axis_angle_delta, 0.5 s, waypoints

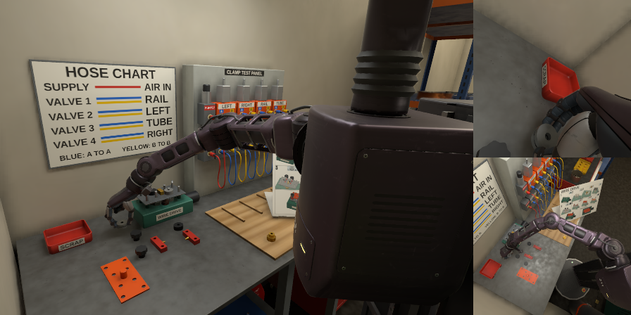R 581 -380 43, 0 0 -100, 96 28 0, 25, tips 12 17 105, 20 55 106, 5 55 105, -8 35 47, -18 35 43. Base. Camera 203 325 497, 4 -95 -30, -100 -5 4

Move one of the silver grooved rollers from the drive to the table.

position: 0.1 0.0 -2.9; rotation: -0.20 -0.52 -0.83 0.5; gripper: 1.0; thumb: 0.1 1.2 -0.2; index: -0.1 -0.7 -0.2; middle: 0.0 -0.4 -0.1; ring: 0.0 -0.1 0.1; little: 0.0 0.0 0.0
base: 0.0 0.0 0.0
